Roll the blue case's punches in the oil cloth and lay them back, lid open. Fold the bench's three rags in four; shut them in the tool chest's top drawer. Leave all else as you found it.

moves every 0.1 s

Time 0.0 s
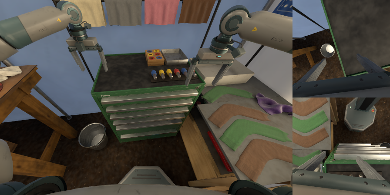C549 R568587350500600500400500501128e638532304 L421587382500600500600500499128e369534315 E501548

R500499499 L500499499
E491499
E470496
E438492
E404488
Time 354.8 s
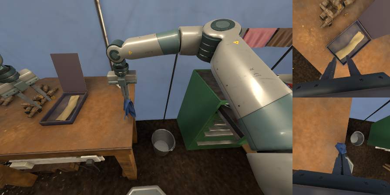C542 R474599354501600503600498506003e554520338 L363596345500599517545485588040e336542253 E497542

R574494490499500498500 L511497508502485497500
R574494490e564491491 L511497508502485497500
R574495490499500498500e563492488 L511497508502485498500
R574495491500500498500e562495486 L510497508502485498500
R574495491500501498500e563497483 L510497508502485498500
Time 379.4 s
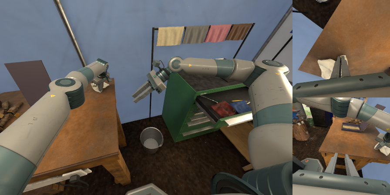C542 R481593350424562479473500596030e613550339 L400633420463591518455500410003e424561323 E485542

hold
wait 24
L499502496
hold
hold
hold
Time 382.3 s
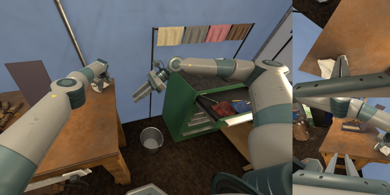C542 R481593350424562479473500596030e613550339 L400633420463591518455500410003e425561323 E485542

hold
L500501495
L500502495
hold
hold
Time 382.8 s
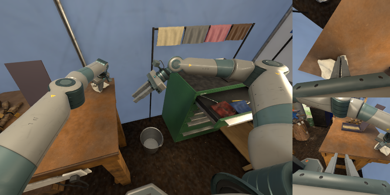C542 R481593350424562479473500596030e613550339 L400633420463591518455500411003e424561323 E485542

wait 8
L500501495
hold
L499502495
hold
hold
L500501495
hold
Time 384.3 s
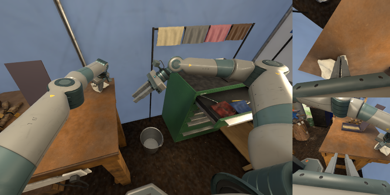C542 R481593350424562479473500596030e613550339 L400633420463591518455500411003e423561322 E485542

L500502496
hold
hold
L499502495
hold
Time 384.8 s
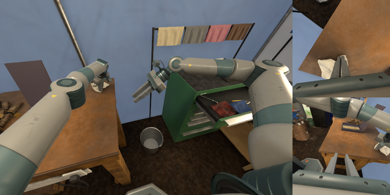C542 R481593350424562479473500596030e613550339 L400633420463591518455500410003e424561323 E485542

hold
hold
hold
L500497495
L500495494
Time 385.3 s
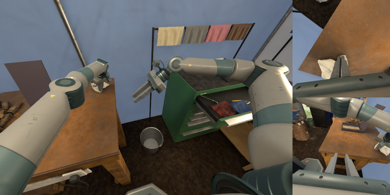C542 R481593350424562479473500596030e613550338 L400633420463591518455500411003e424561322 E485542

hold
hold
hold
L500497495
hold
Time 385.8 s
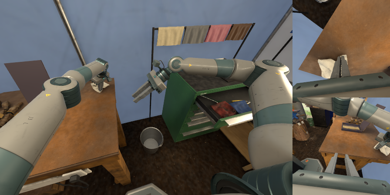C542 R481593350424562479473500596030e614550338 L400632419464591518455500411003e421560322 E485542

hold
hold
hold
hold
L499495493
R499499499500500501500 L499491489
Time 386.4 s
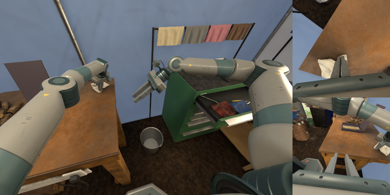C542 R481593350424562479473500596030e613550338 L400632419463591518455500410003e419559322 E485542

L498485484
R499499499 L497481479
R499499500500500501500 L497477477
L497475475500501499500
R499499500500500502500 L498474474
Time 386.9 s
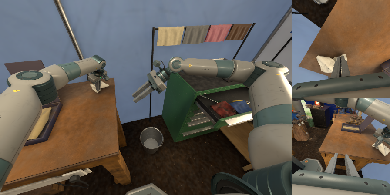C542 R481593350424561479473500596030e614550338 L400625413463591519455500411003e404551318 E485542

L498473474500501499500
R497499498500500502500 L498471472501502498500
R496499497499500503500 L497469470501503497500
R495499496499500503500 L497466468501505497500
R494499496499500504500 L497465467501505496500
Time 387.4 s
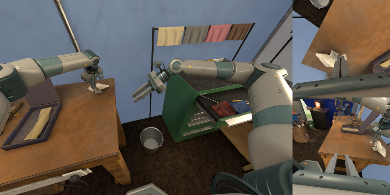C542 R481593350422558478473500596030e614552338 L399614403466592521452503412003e389541310 E485542

R494499496499500504500 L498464467501505496500
R495499496499500504500 L498464467501505496500
R495499496499500504500 L498464467501505496500
R495499496 L498463467502505497500
R495499496499500504500 L498463466502505497500
